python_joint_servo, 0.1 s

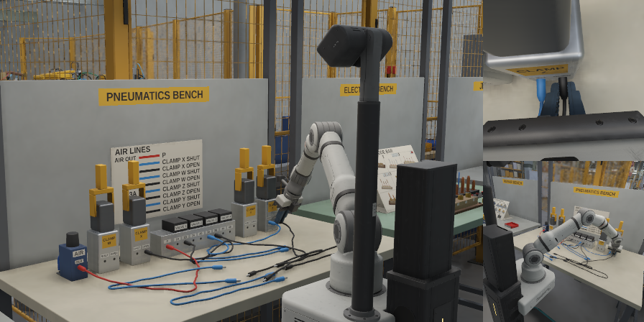R joints 33 51 74 30 34 -58, 722 -359 48, 49 1 -87, 3 -100 1, 12. Torso joints 479. Base. Camera -955 1321 633, 74 -65 -15, -66 -75 0
arm.servo_j([0.580, 0.887, 1.292, 0.529, 0.591, -1.004])
arm.gripper.move(0.012)
torso.move(0.479)
base.move(0.000, 0.000, 0.000)

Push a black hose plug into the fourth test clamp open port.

arm.servo_j([0.582, 0.883, 1.298, 0.531, 0.590, -1.008])
arm.gripper.move(0.024)
